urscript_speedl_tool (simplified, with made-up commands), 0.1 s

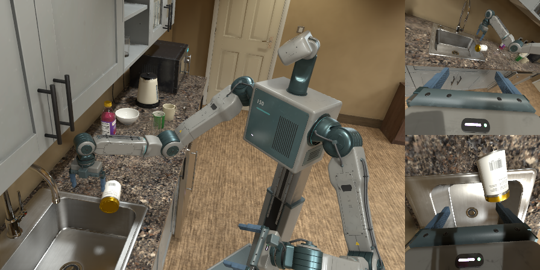R -370 895 1028, 0 100 2, 100 0 -9, 110. L 183 730 639, -77 40 50, 39 -34 86, 110. Camera 1028, 6 50 86, 99 -11 0

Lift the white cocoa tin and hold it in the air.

right: speedl(in_tool([0.046, 0.106, 0.067, 0.05, 0.57, -0.42]), a=5)
right: rq_move(0)
left: speedl(in_tool([0.000, 0.000, 0.000, 0.00, 0.00, 0.00]), a=5)
left: rq_move(0)
